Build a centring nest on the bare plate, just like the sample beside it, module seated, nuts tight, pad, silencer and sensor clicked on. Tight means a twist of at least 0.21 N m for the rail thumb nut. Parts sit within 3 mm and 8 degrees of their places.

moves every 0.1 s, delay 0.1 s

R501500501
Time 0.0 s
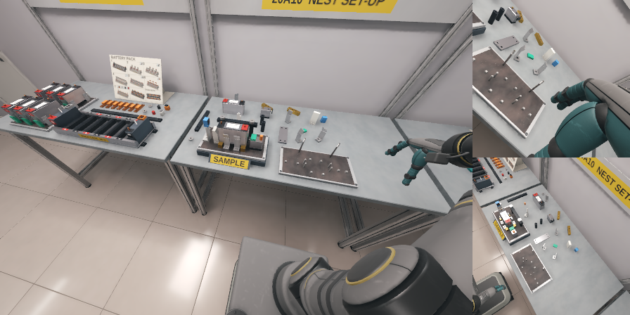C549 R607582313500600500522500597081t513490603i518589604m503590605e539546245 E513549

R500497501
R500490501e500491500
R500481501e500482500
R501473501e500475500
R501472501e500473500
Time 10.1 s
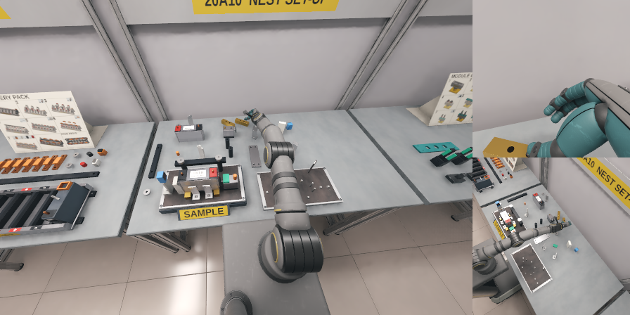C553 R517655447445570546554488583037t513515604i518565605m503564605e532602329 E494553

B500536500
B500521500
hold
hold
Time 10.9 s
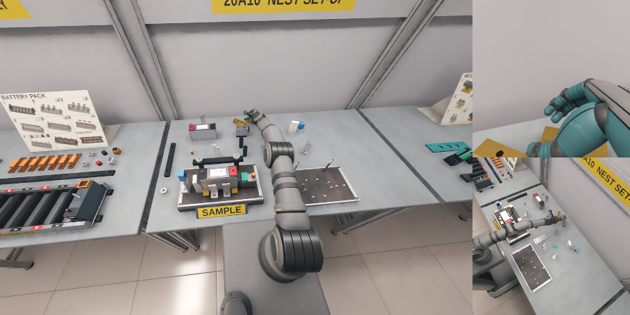C553 R517655447445570546554488583037t513515604i518565605m503564605e535602329 E494553

hold
R498495494498500498500
R495491487496501495500
R492486477493502491500
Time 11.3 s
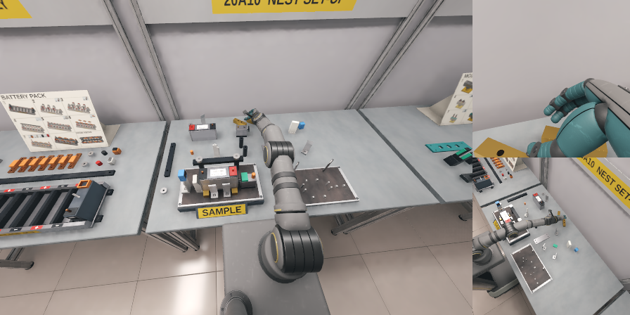C553 R517654446446571545554488584037t513515604i518565605m503564605e534598329 E494553

R491484469490503489500
R492483463488504487500
R493484460486505485500
R493486458486505484500
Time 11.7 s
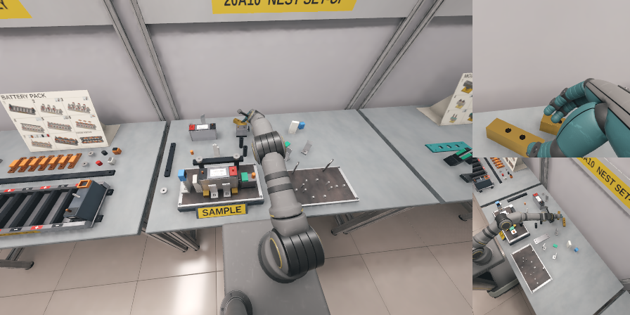C553 R514650435458583537555491583037t513514604i518565605m503564605e519585322 E494553

R492488458485505484500
R491491457485505484500
R491494457485505484500
R490495457485505484500
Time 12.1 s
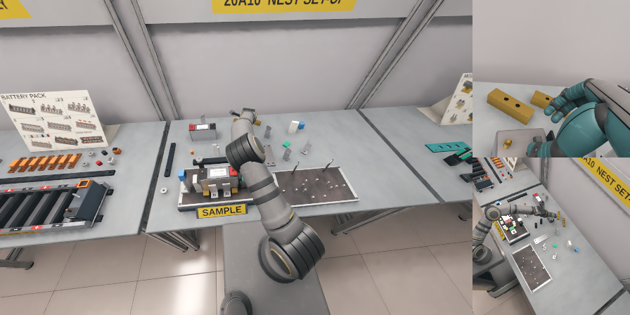C553 R511648421475594524558494582037t513514604i518565605m503564605e503581312 E494553

R490496458484505485500
R490498460485505486500
R491501463485505487500
R493504468487504488500
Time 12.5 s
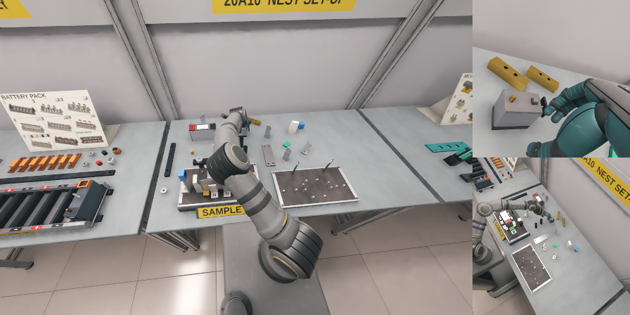C553 R509647407491599509561498579037t513514604i518565605m503564605e494581304 E494553

R494506475490503491500
R496505485494501494500
hold
hold
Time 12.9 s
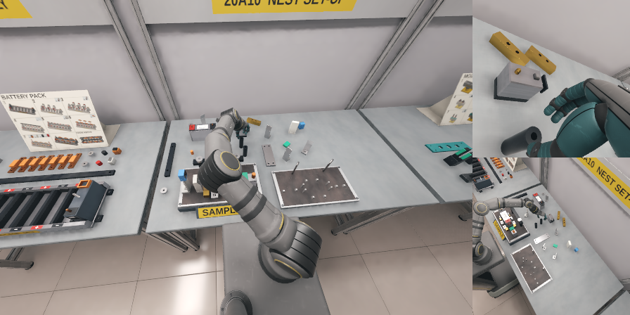C553 R507649400500600501563499578037t513514604i518565605m503564605e490583302 E494553

R501500499
R501500499499500500500
hold
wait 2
R501504501
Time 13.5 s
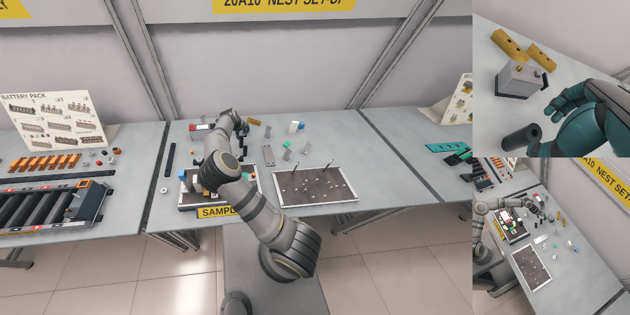C553 R507649400500600500563500578037t513514604i518565605m503564605e490583302 E494553

R501510501
R501518501
R501522500
R501522500
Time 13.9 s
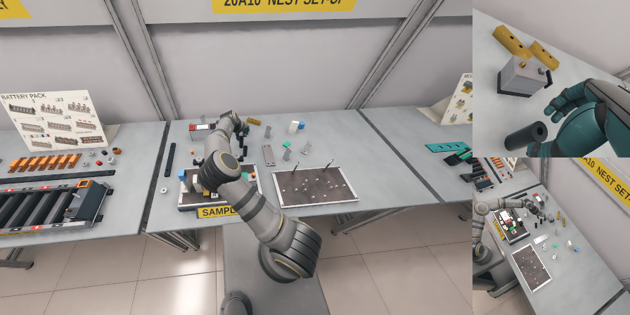C553 R507653400500600500563500578037t513514604i518565605m503564605e490585303 E494553

R501518500
R501512500
hold
hold
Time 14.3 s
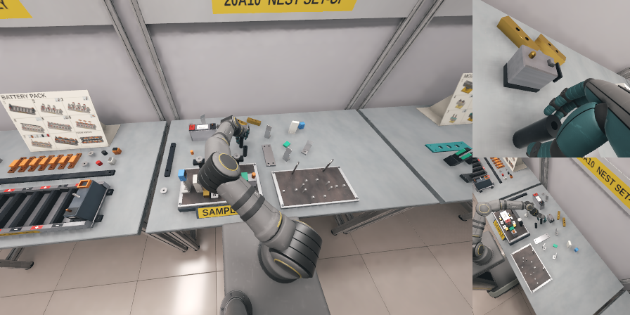C553 R507658400500600500563500578037t513514604i518565605m503564605e490587303 E494553

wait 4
R501499500
hold
hold
Rt501508501i501496501m500496502
Rm500496502
Rt501509500m500496501
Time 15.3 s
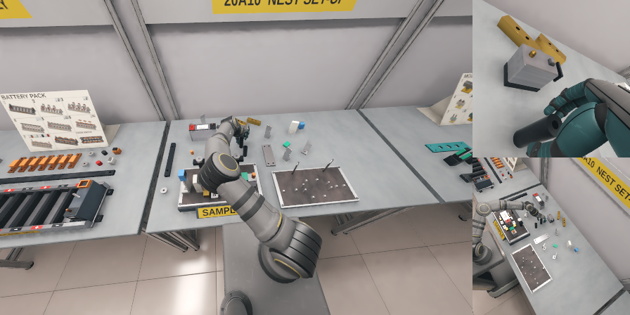C553 R507658400500600500563500578033t513517605i518563606m503563606e490587303 E494553

Rt501508500i500494500m500494500
Rt501508499i499494499m500494499
Rt501511498i499493499m500494499
Rt500510498i499493499m500493499
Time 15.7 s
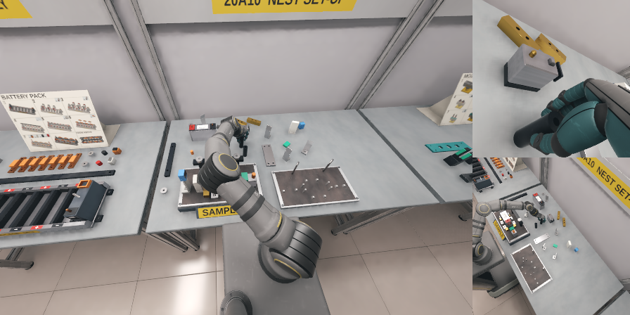C553 R507658400500600500563500578019t514526605i518557606m503557607e490587303 E494553

hold
Rt499508498i500493499m500494498
Rt499506498
Rt498505498
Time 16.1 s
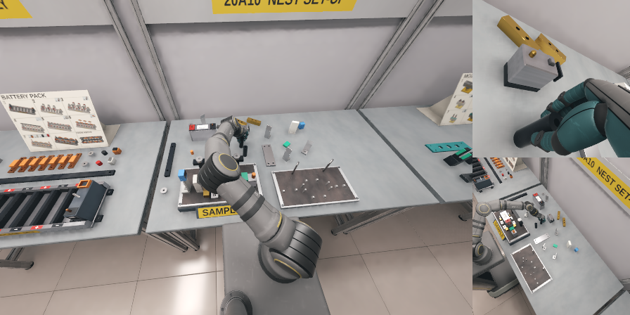C553 R507658400500600500563500578016t514526605i518555606m503554607e490587303 E494553

hold
Rt498507498m500496499
hold
R503494499
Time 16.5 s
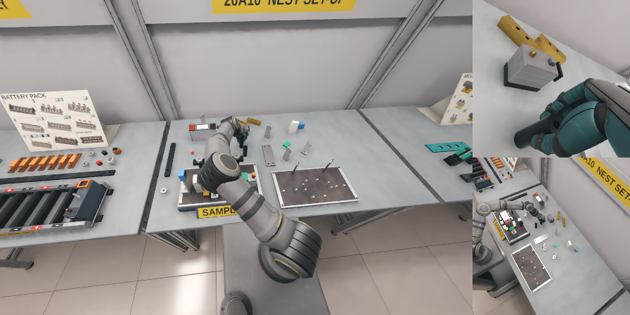C553 R507658400500600500563500578017t512524605i518554606m503554606e490587303 E494553

R507485496500498500500
R515475490500494500500
R525468482500488500500
R536466473500483500500
